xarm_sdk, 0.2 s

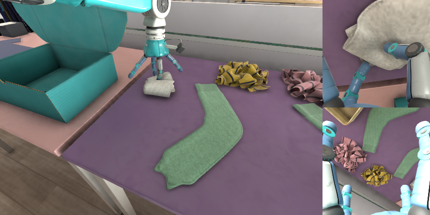R 477 -345 1174, 0 0 -100, 0 100 0, 126, tips 0 -73 123, 72 0 123, 0 72 123, -72 0 123. L 578 219 833, -8 -4 -100, -77 -63 9, 33, tips 0 23 123, 95 0 109, 0 -23 123, -96 0 109. Base. Head 22 42. Camera 154 31 1091, 69 28 -67, 37 -93 0
right.set_servo_cartesian([476.8, -345.1, 1173.9, -179.9, 0.1, -179.9])
right.set_gripper_position(850)
right.move_thumb(0.0, -72.6, 123.2)
right.move_index(72.4, 0.0, 123.3)
right.move_middle(0.0, 72.4, 123.3)
right.move_ring(-72.4, 0.0, 123.3)
left.set_servo_cartesian([578.4, 219.3, 832.6, 174.8, 1.0, -51.1])
left.set_gripper_position(220)
left.move_thumb(0.0, 23.1, 122.6)
left.move_index(95.0, 0.0, 109.4)
left.move_middle(0.0, -22.9, 123.0)
left.move_ring(-95.8, 0.0, 108.8)
base.move(0.0, 0.0, 0.0)
head.move(21.9, 41.9)

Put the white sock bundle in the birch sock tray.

right.set_servo_cartesian([476.8, -345.2, 1173.9, -179.9, 0.1, -179.9])
right.move_middle(0.0, 72.3, 123.3)
right.move_ring(-72.3, 0.0, 123.3)
left.set_servo_cartesian([585.0, 224.9, 833.0, 176.8, 0.9, -51.0])
left.set_gripper_position(168)
left.move_thumb(0.0, 19.1, 121.6)
left.move_index(95.0, 0.0, 110.4)
left.move_middle(0.0, -15.9, 121.0)
left.move_ring(-94.8, 0.0, 109.8)
